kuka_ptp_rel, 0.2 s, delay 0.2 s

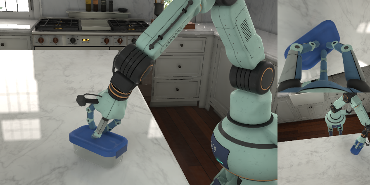R joints -28 25 95 -42 51 157, 533 155 1008, 34 -34 -88, -28 -93 25, 20, tips 0 -22 145, 14 8 144, -15 8 145. Torso joints 268. Camera 571 919 1421, -19 -91 -36, -98 18 4

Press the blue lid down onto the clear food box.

PTP_REL {A1 0.03, A2 0.43, A3 0.09, A4 -0.26, A5 -0.38, A6 0.40}
GRIP(26.7)
